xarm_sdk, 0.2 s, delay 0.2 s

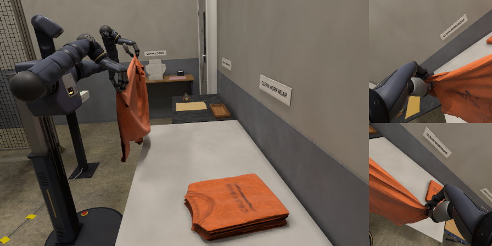R 435 -235 1294, 0 0 -100, 100 0 0, 1, tips 15 34 125, 22 50 126, 5 51 126, -12 47 122, -28 49 109. L 434 262 1383, 27 0 -96, -96 0 -27, 0, tips 16 -49 121, 19 -62 127, 3 -56 125, -13 -52 122, -27 -53 109. Base. Camera 671 -1248 1499, 3 93 -36, 100 -6 -5
right.set_servo_cartesian([434.8, -235.0, 1293.9, -179.9, 0.1, 89.9])
right.set_gripper_position(11)
right.move_thumb(14.8, 34.2, 125.1)
right.move_index(22.2, 49.9, 125.6)
right.move_middle(5.2, 51.1, 126.2)
right.move_ring(-12.3, 47.3, 122.0)
right.move_little(-28.0, 49.1, 109.3)
left.set_servo_cartesian([434.4, 261.5, 1383.5, -164.2, 0.0, -90.0])
left.set_gripper_position(0)
left.move_thumb(15.7, -48.8, 121.5)
left.move_index(19.2, -61.6, 126.6)
left.move_middle(3.4, -55.8, 125.4)
left.move_ring(-12.8, -51.6, 121.6)
left.move_little(-27.2, -53.0, 109.5)
base.move(0.0, 0.0, 0.0)

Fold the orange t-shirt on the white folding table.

right.set_servo_cartesian([436.9, -234.1, 1291.7, -179.8, 0.1, 89.9])
right.set_gripper_position(0)
right.move_thumb(18.5, 67.6, 110.1)
right.move_index(18.6, 32.7, 117.5)
right.move_middle(5.0, 40.4, 120.6)
right.move_ring(-12.3, 47.6, 121.8)
right.move_little(-27.9, 49.7, 109.2)
left.set_servo_cartesian([434.3, 261.7, 1383.7, -164.3, 0.0, -89.9])
left.move_thumb(18.7, -69.2, 110.5)
left.move_index(20.2, -40.9, 118.8)
left.move_middle(4.8, -49.3, 121.7)
left.move_ring(-12.7, -51.4, 121.5)
left.move_little(-27.5, -53.5, 109.5)
base.move(-0.1, 0.0, 0.0)
